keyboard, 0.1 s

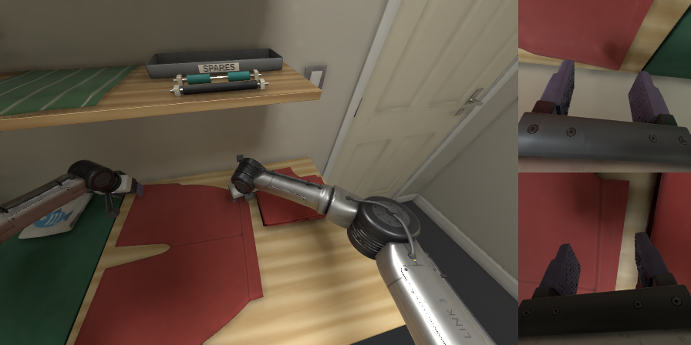R -62 508 399, -17 93 34, 91 2 41, 64. L -487 512 411, -6 92 40, -99 -1 -14, 63. Base. Head 0 45. Camera 606, 0 71 71, 100 0 0

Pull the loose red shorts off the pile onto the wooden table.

R> a2 f6 w6 i1 q1 L> a3 f6 w10 i1
